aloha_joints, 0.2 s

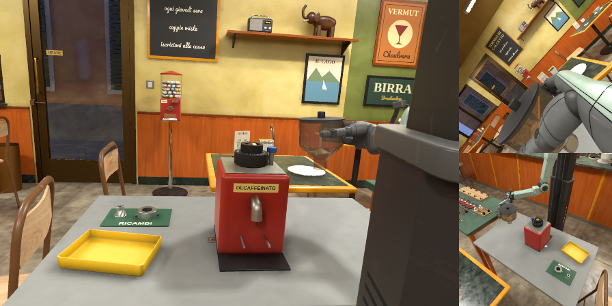R joints 24 4 84 87 -66 -4, 612 40 307, 18 98 -8, 98 -18 0, 115, tips 18 -17 145, 27 129 147, 5 128 148, -16 128 145. Torso joints 786. Camera -325 216 418, 97 11 -21, 12 -99 5
[0.417, 0.065, 1.469, 1.517, -1.153, -0.062, 1.00, 0.018, -0.017, 0.145, 0.027, 0.129, 0.147, 0.005, 0.128, 0.148, -0.016, 0.128, 0.145, 0.786]

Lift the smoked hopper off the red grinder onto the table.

[0.414, 0.055, 1.384, 1.565, -1.073, -0.167, 0.97, 0.018, -0.003, 0.149, 0.028, 0.122, 0.149, 0.006, 0.124, 0.149, -0.016, 0.123, 0.146, 0.786]
